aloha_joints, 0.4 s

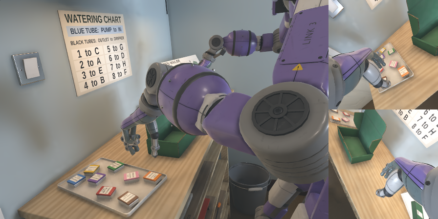R joints 8 61 0 103 73 -66 -20, 391 -376 975, -8 -4 -100, 86 50 -9, 46, tips 15 16 125, 24 77 125, 6 77 125, -10 41 66. L joints 22 51 -29 121 32 -69 35, 407 218 954, 0 0 -100, -98 17 0, 50, tips 15 -14 124, 23 -79 125, 6 -79 126, -10 -40 67. Torso joints 538. Base. Camera 109 719 1241, 39 -87 -30, -92 -37 -11
[0.377, 0.894, -0.514, 2.117, 0.554, -1.206, 0.605, 0.52, 0.015, -0.014, 0.124, 0.023, -0.079, 0.125, 0.006, -0.079, 0.126, -0.010, -0.040, 0.067, 0.138, 1.071, -0.002, 1.795, 1.275, -1.152, -0.357, 0.48, 0.015, 0.016, 0.125, 0.024, 0.077, 0.125, 0.006, 0.077, 0.125, -0.010, 0.041, 0.066, 0.538, 0.000, 0.000, 0.000]

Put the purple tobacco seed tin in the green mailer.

[0.379, 0.891, -0.516, 2.119, 0.550, -1.210, 0.607, 0.52, 0.015, -0.014, 0.124, 0.023, -0.079, 0.125, 0.006, -0.079, 0.126, -0.010, -0.040, 0.067, 0.136, 1.071, 0.000, 1.791, 1.278, -1.151, -0.362, 0.48, 0.015, 0.016, 0.125, 0.023, 0.077, 0.125, 0.007, 0.078, 0.126, -0.010, 0.041, 0.066, 0.538, 0.008, 0.020, -0.002]
